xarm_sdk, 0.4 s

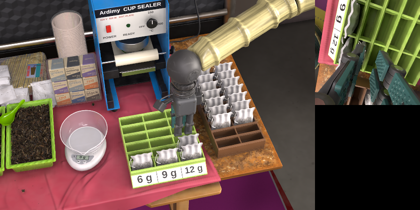R 653 -207 132, 1 0 -100, 67 -74 1, 20. Base. Camera 235 639 1274, 34 -58 -74, -87 -48 -2
arm.set_servo_cartesian([653.1, -206.9, 132.2, 179.5, -0.7, 42.1])
arm.set_gripper_position(152)
base.move(0.0, 0.0, 0.0)

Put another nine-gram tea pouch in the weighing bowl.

arm.set_servo_cartesian([602.1, -298.2, 130.5, 179.7, -0.5, 42.8])
base.move(0.1, 0.2, 0.0)
